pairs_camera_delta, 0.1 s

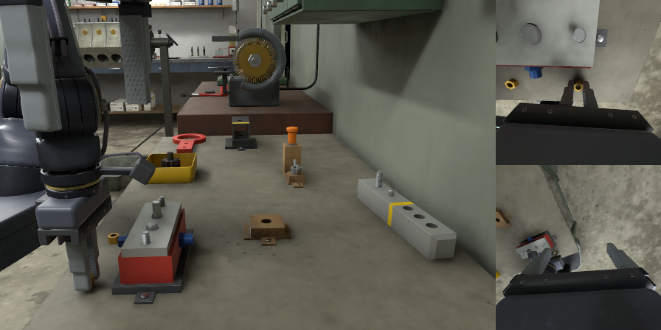R -114 -50 314, 1 96 29, -26 28 -93, 110. L -214 147 549, 1 96 29, -3 29 -96, 16. Camera 313, -1 -96 -28

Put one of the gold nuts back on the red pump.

R: position x=+0 y=+0 z=+0 rotation rx=-0.1 ry=+0.0 rz=+0.0 | L: position x=+1 y=-28 z=-8 rotation rx=-0.3 ry=-10.4 rz=-3.5 grip=-16
